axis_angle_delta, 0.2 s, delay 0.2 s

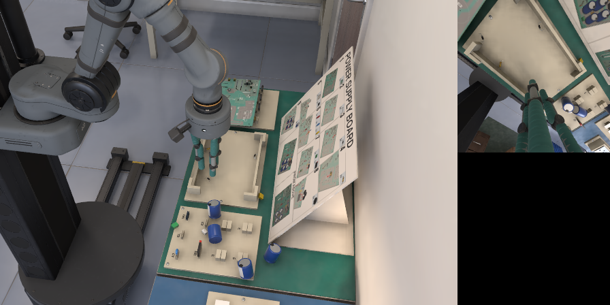R 486 -60 852, 0 -1 -100, 100 -1 0, 26. Base. Camera 655 -861 1775, -10 67 -73, 99 15 0

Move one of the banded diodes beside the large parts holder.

position: 0.0 0.0 -0.8; rotation: 0.01 -0.96 0.26 0.5
base: 0.0 0.0 0.0
